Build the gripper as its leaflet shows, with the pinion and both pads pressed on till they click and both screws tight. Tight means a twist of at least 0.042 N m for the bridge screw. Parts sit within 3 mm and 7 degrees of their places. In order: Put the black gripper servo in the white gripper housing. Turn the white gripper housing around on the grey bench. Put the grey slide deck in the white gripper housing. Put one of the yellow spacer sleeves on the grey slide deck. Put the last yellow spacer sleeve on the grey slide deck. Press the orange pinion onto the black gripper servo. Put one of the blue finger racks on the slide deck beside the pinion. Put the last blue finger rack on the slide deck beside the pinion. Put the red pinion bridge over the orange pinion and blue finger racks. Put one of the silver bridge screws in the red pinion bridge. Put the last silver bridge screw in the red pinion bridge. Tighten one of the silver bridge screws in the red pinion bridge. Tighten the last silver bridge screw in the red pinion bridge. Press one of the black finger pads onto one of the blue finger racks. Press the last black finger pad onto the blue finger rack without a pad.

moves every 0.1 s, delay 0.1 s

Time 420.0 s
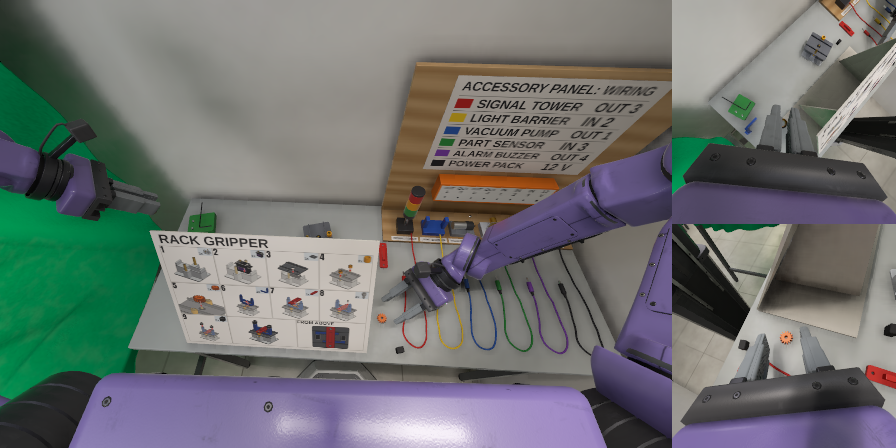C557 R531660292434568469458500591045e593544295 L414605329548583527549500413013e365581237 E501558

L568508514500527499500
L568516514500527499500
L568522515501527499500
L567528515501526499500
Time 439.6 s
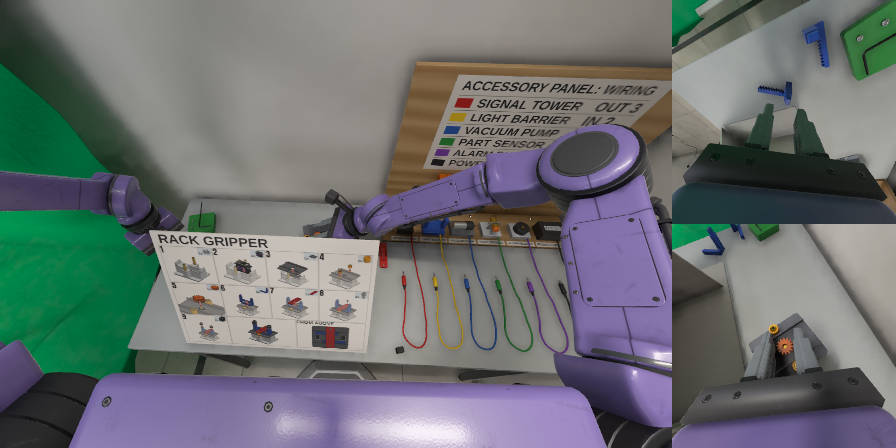C557 R484659343429568518524500597029e576561307 L404655324517598488558500582031e382540275 E501558

Le468539472
R501500500 Le471542473
L500500500e475543474
Le481539479
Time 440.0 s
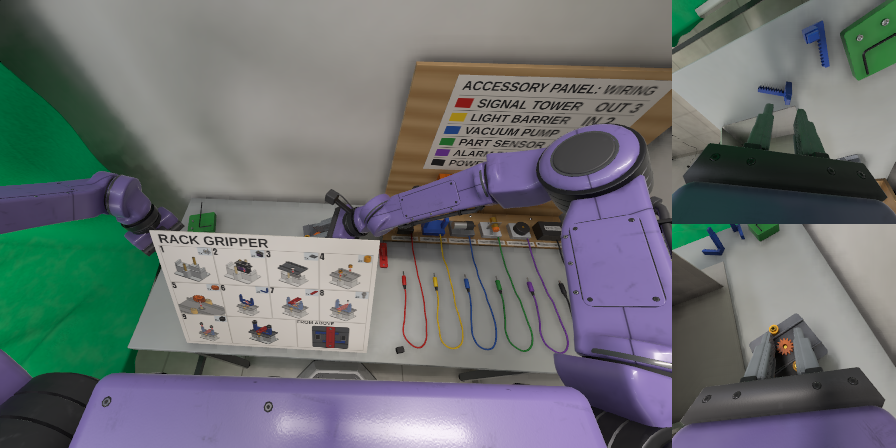C557 R484659343429568518524500597029e576561307 L404655324517598488558500582031e373553266 E501558

hold
L499500500
hold
hold
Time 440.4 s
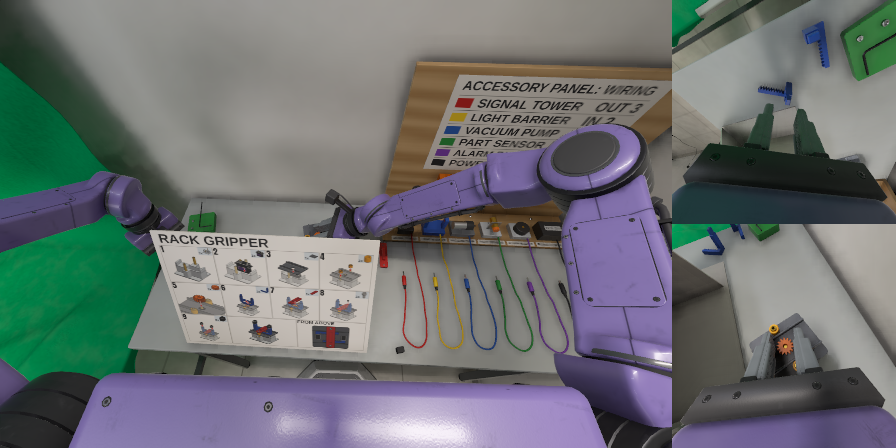C557 R484659343429568518524500597029e576561307 L404655324517598488557500582031e370559263 E501558

hold
R500494499
R501488499
R508484496
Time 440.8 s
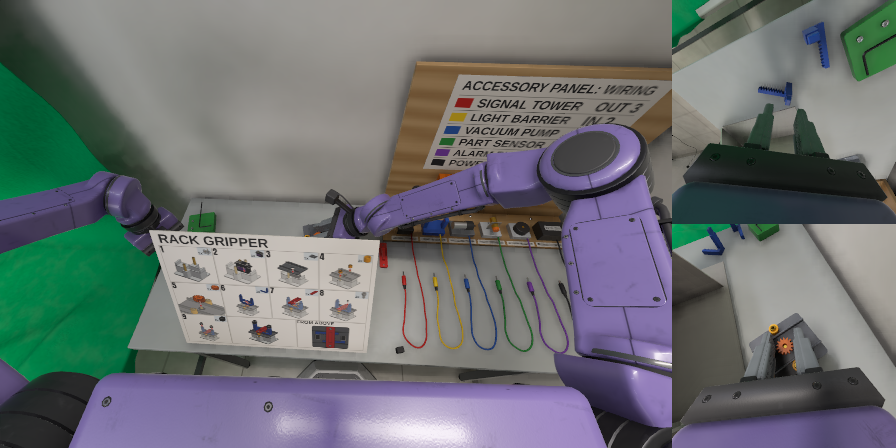C557 R484658343429568518524500597029e576560307 L404655324517598488557500582031e370559263 E501558

R519485492
R535484485
R550483479500500499500
R561481474
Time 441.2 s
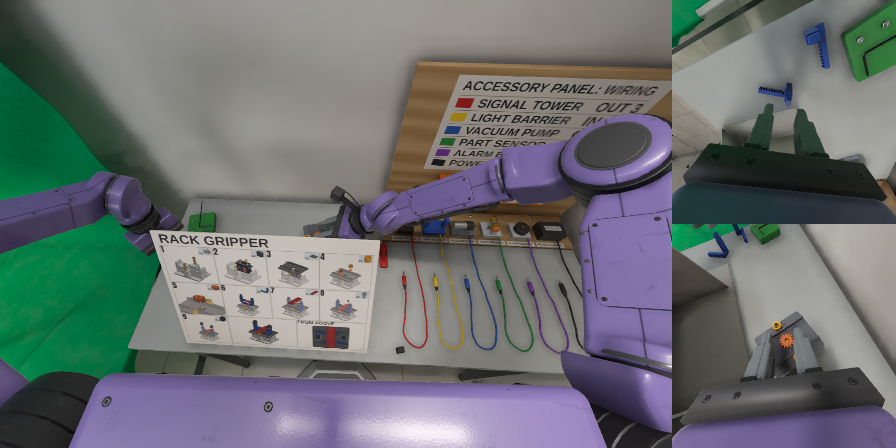C557 R491653340429568518524500597029e584554303 L404655324517598488557500582031e370559263 E501558

R567480470499499498500
R569480468
R570480468
R568481469
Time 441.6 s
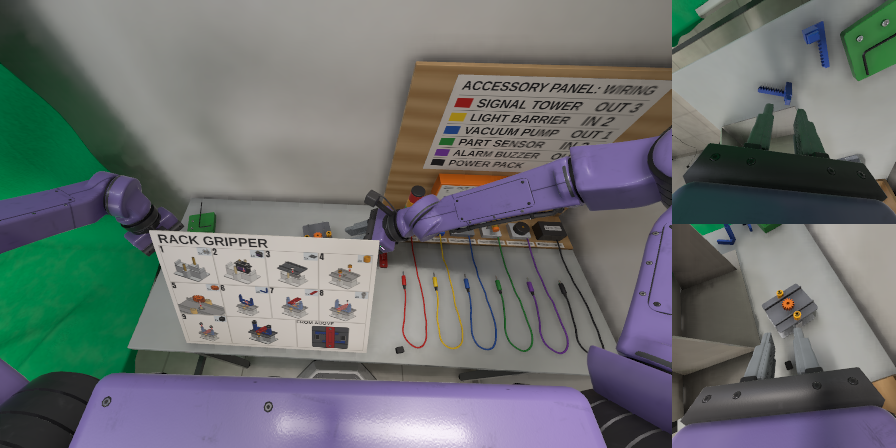C557 R508648333430569518524499597029e594546296 L404655324517598488557500582031e369559263 E501558

R564482471499499499500
R553485476
R541488481
R527493488499500499500
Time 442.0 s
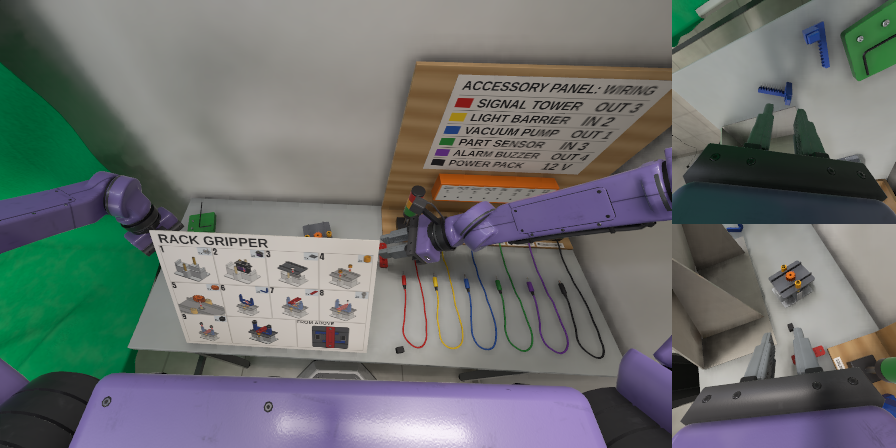C557 R530642323431570517524499597029e603533281 L404655325517598488557500582031e369559263 E501558

R516496493
R509498496
hold
hold
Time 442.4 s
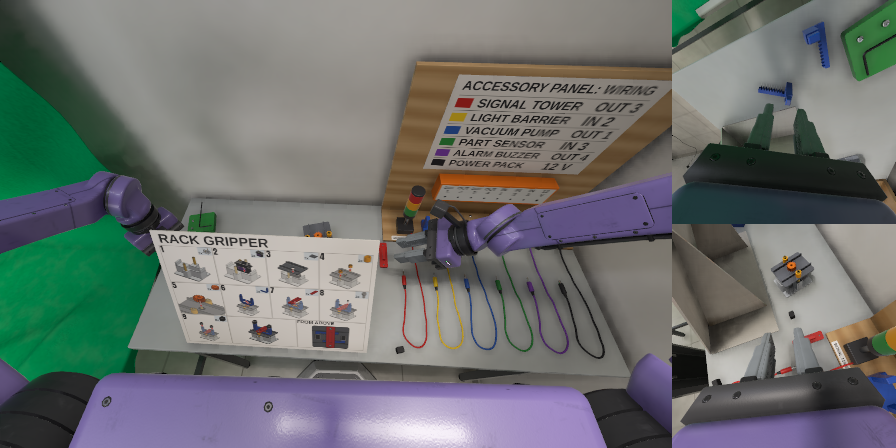C557 R535640321431570517524500597029e604531278 L404655325517598488557500582031e370559263 E501558

hold
R500500500
hold
L500501500
L502509500
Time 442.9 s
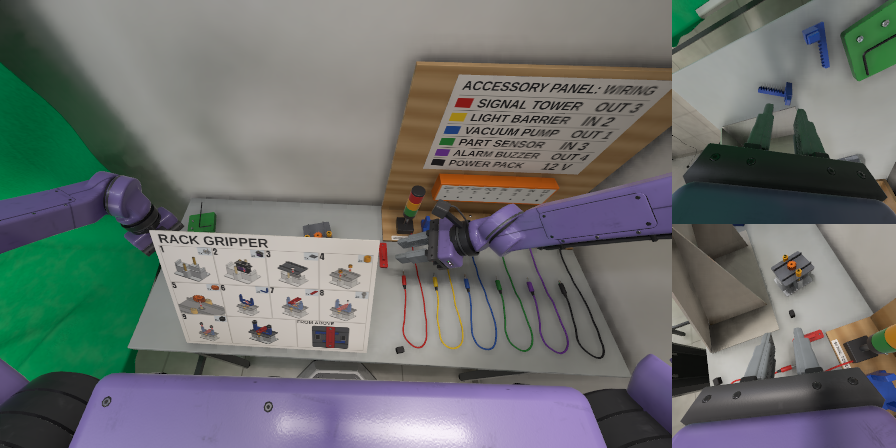C557 R536640321431571517524500597029e603530278 L404655324517598488557500582031e370559263 E501558

L503519500
L504526500
L504527500
L504521500
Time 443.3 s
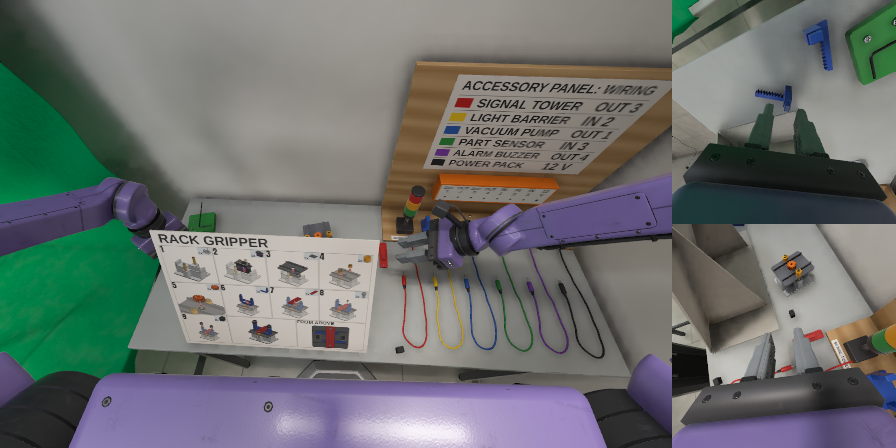C557 R535640321431571517524500597029e603530278 L405661325517598488558500582031e371560267 E501558

L502514500
hold
hold
hold
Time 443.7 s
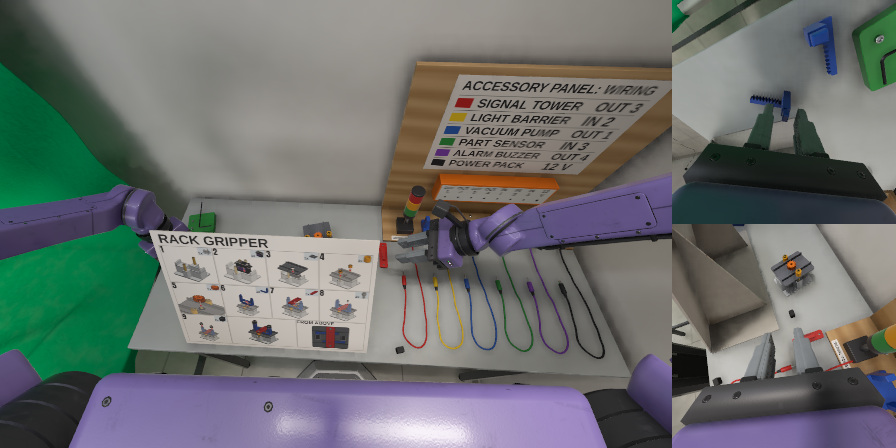C557 R535640321431571517524500597029e603530278 L405665325517598488557500582031e372560269 E501558

hold
L500500500500500500469
hold
hold
hold
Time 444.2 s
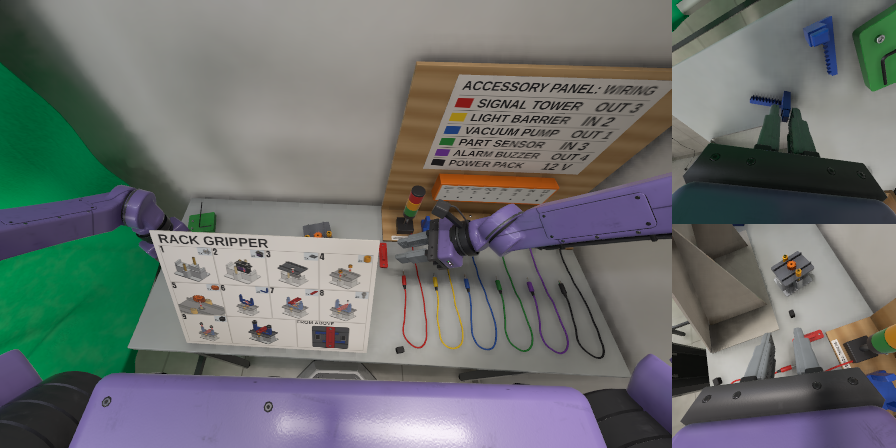C557 R535640321431571517524500597029e603530278 L405665325517598488557500582010e372561269 E501558

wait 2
L501490500
L501477500
L501459500500501500500
L501443500
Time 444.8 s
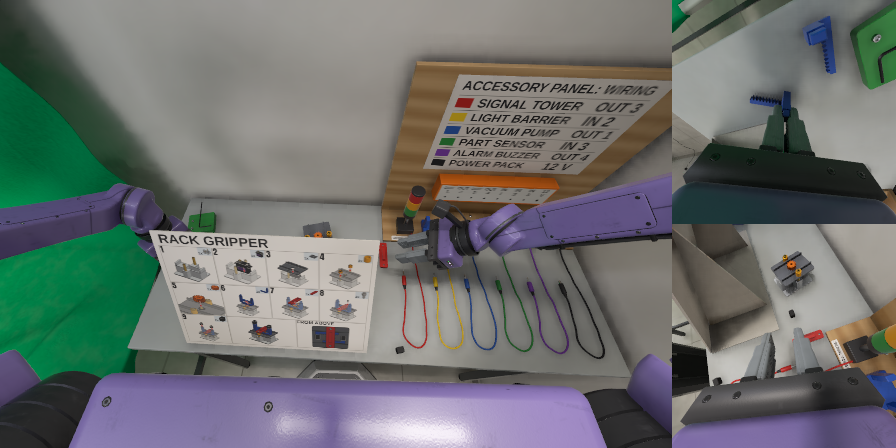C558 R535640321431571517524500597029e603530278 L405663324517598488557500582009e371560267 E501558

L502432499500502500500
L503425499500503500500
L504422499499504500500
L506421500499505500500
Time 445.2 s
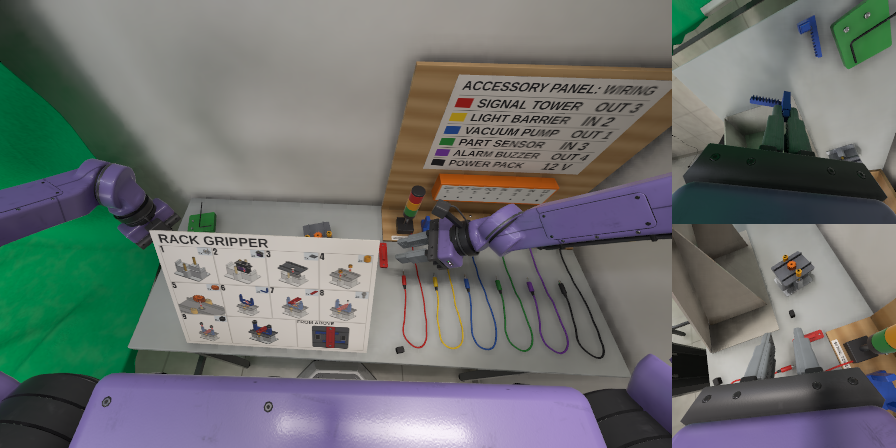C557 R535640321431571517524500597029e603530278 L406644325517598489559499581009e369558259 E501558

L508421500499507500500
L510421500499508500500e508471495
L513421500499511500500e508476500
L516422500499514500500e508480505
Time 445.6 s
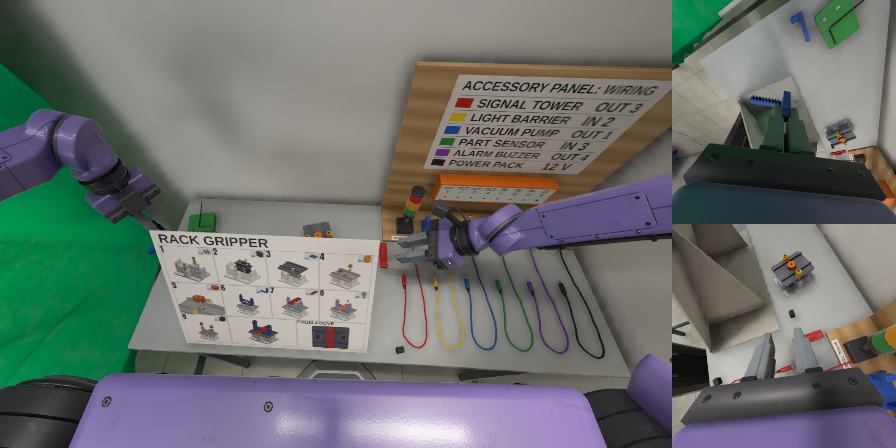C557 R535640321431571517524500597029e603530278 L408620325516598488564499577009e369551255 E501558

L521425500499518500500e509482511
L525430501499521500500e512481516
L529440502499524500500e514481520
L532452502499526500500e515482523
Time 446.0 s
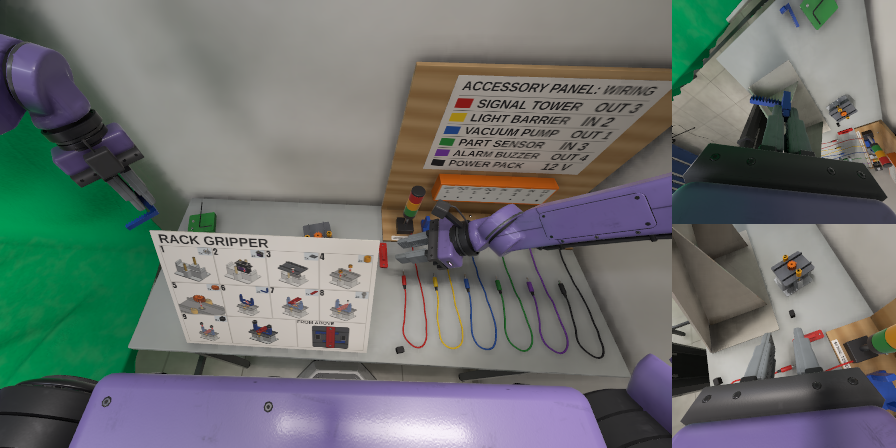C557 R536640321431571517524500597029e604530278 L413597325513598485575500566009e372545257 E501558

L533466502500527499500
L533477502500527499500
L532487503500527499500
L532494503500527500500
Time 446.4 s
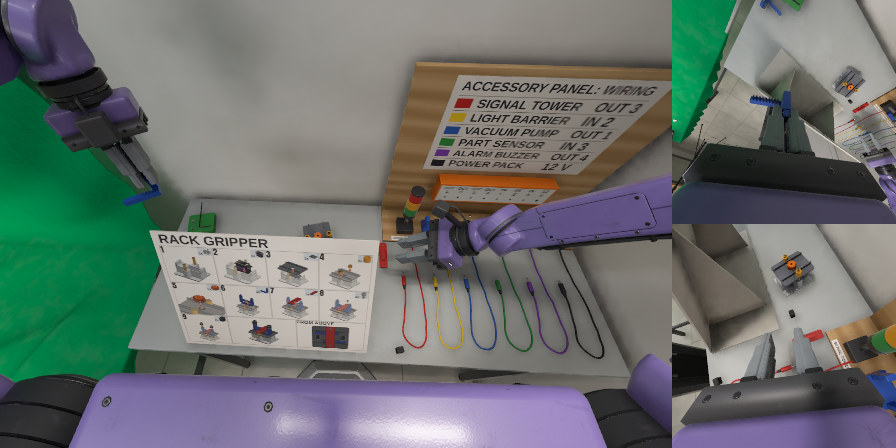C557 R535640321431571517524500597029e603531278 L422585326508598481590500543009e377539263 E501558

L532501503500527500500
L532507503500527500500
L531512503500527499500
R500500500 L531517503500527499500
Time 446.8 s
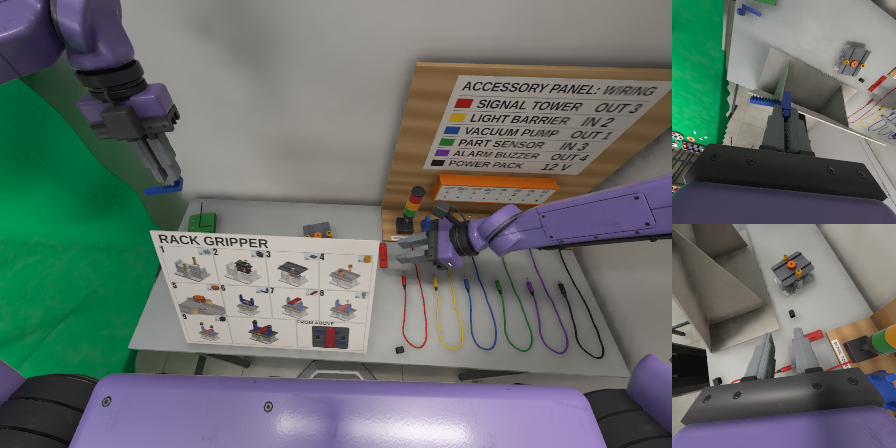C557 R535640321431571517524500597029e603531278 L433585327502598479599501512009e384533271 E501558

L531521503500527499500
L531524503500527499500
L531526504500527500500
L532527504500527500500
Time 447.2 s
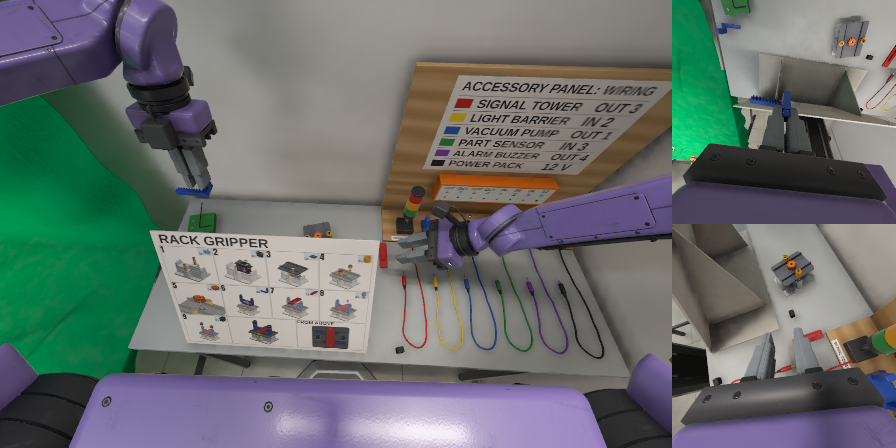C557 R536640321431571517524500597029e604531278 L443591328496598479598500483009e390532278 E501558

L532529504500527500500
L532529503500527499500
L531531503500527499500
L531531503501527499500
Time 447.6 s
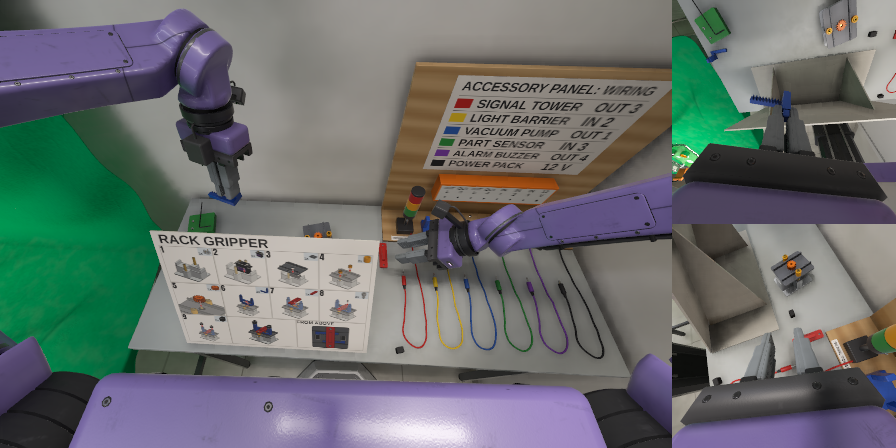C557 R535641321431571517524500597029e603531278 L452599329490598481589500455009e397532286 E501558

L531533504501527499500
L532533504501527499500
L532535504500527499500
L532536505500527500500
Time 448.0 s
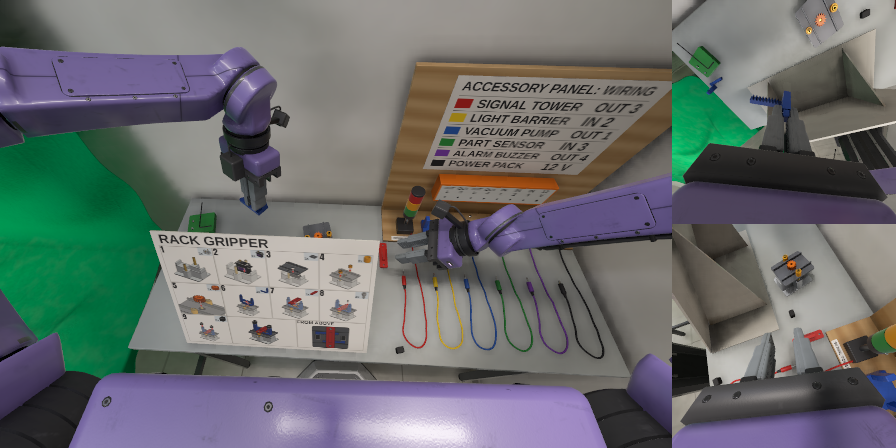C557 R535641321431571517524500597029e604531278 L461608330486598484575500434009e403534291 E501558

L531539505500527500500
L531541505501527500500
L532545505501527499500
L532549504501527499500
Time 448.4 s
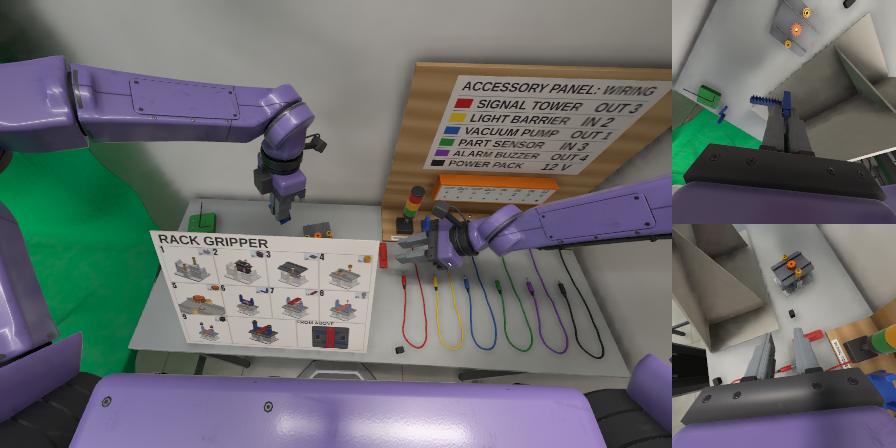C557 R535641321431571517524500597029e603531278 L472621332481598489551500414009e414539301 E501558

L530554504500525499500
L526557504500522499500
L519552503500516499500
L512543502501511499500
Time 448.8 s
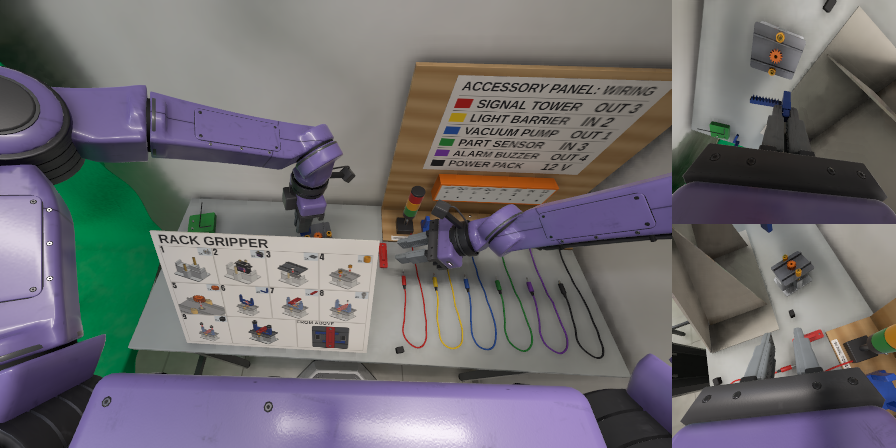C557 R535641321431571517524500597029e603531278 L480635333480598493529500404009e422545306 E501558

L506530501
L502518500
L500509500
hold
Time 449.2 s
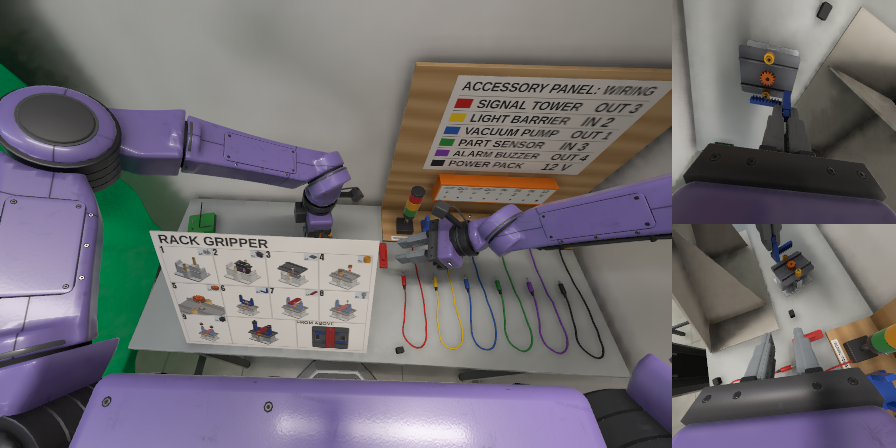C557 R535641321431571517524500597029e603531278 L483646333480598496520500402009e426551309 E501558

hold
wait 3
L500500500
hold
hold
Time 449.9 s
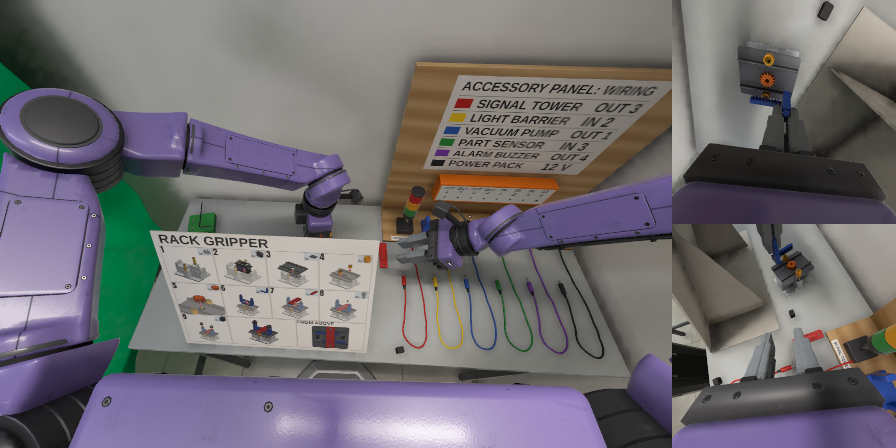C557 R535641321431571517524500597029e603531278 L483647333480598496520500402009e426552309 E501558

L503504501
L506508501500500501500
L506509501
L504508501
L502507501
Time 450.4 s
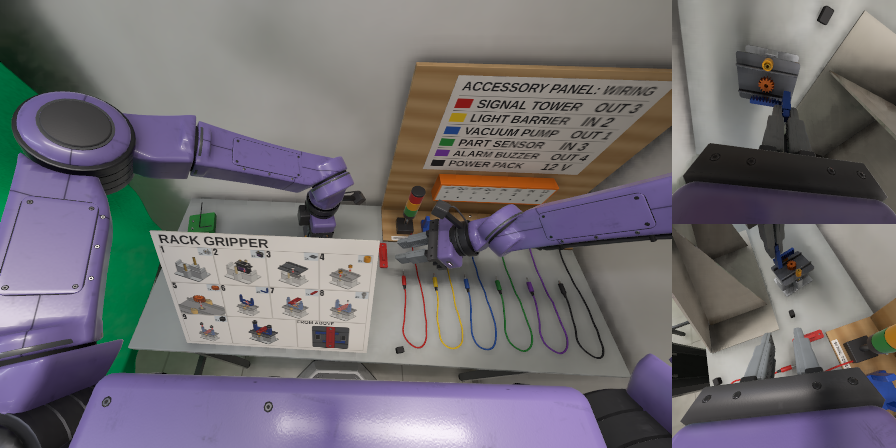C557 R535641321431571517524500597029e604531278 L484649334479598496520500402009e428553310 E501558

L501506500
L500505500
L500504500
L501503500
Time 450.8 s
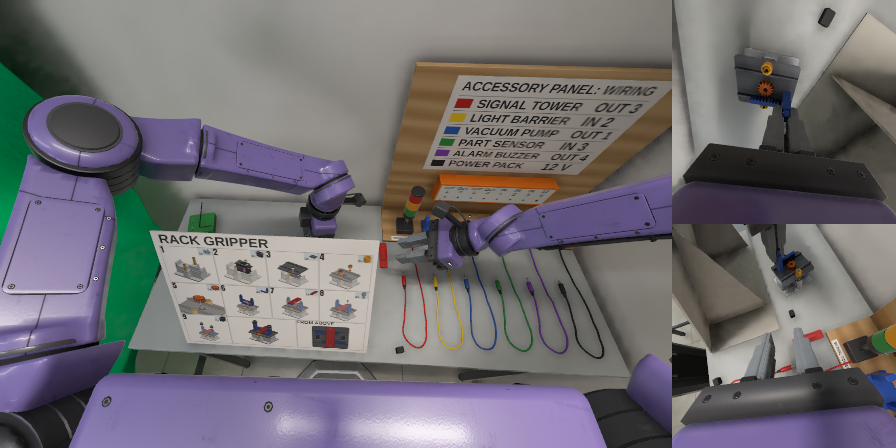C557 R535640321431571517524500597029e604531278 L485651334479598496520500402009e429554310 E501558

L502503500
L502503500
L501504500
hold
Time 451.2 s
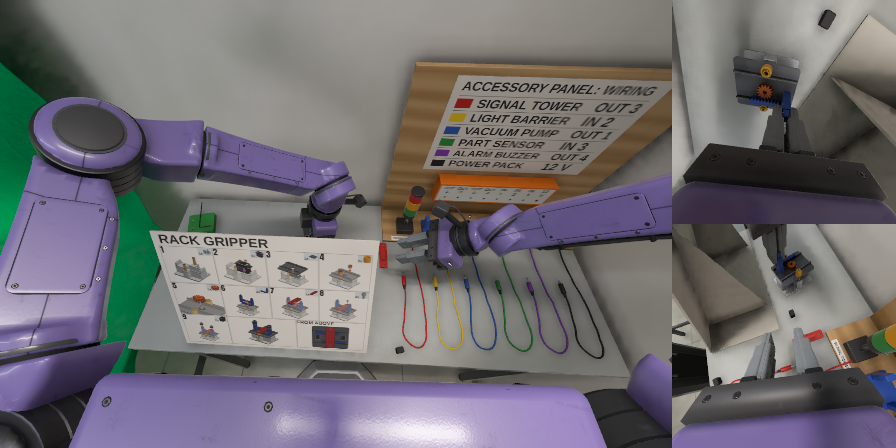C557 R535641321431571517524500597029e603531278 L485652334479598496520500402009e430555310 E501558

hold
hold
hold
L500503500
L500504500
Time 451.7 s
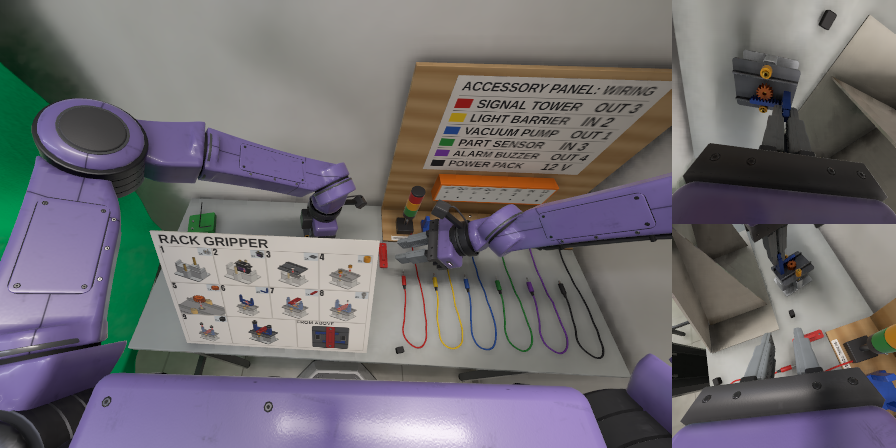C557 R535641321431571517524500597029e603531278 L485653334479598496520500402009e430555311 E501558

L500505500
hold
hold
hold
L500501500500500500514
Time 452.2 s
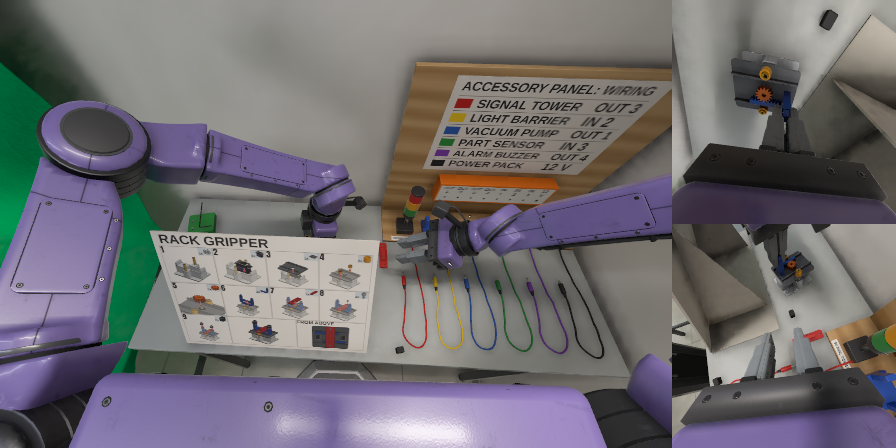C557 R535640321431571517524500597029e604531278 L485654334479598496520500402009e430556311 E501558

L500501500500500500508
hold
hold
hold
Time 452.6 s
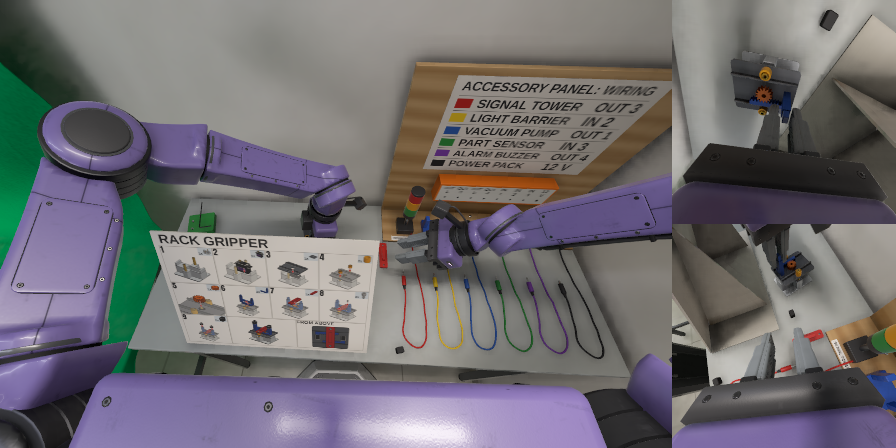C557 R535641321431571517524500597029e603531278 L485654334479598496520500402017e430556311 E501558

hold
L500489500
L499477500500500499514
L496458500500499499500
L492444499500497498500
L484434500501493496500
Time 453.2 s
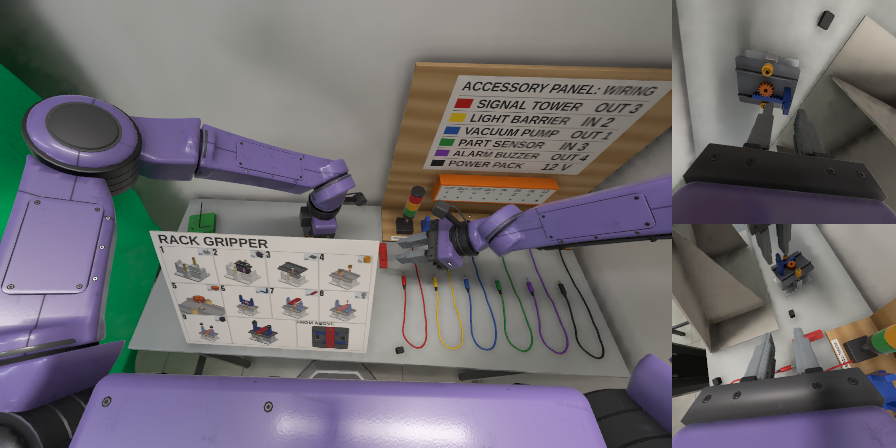C558 R535641321431571517524500597029e603531278 L485647334480598496520500402031e427551309 E501558

L475432499501490494500
L463437500502485492500
L454445500503482490500
L447456500504479489500
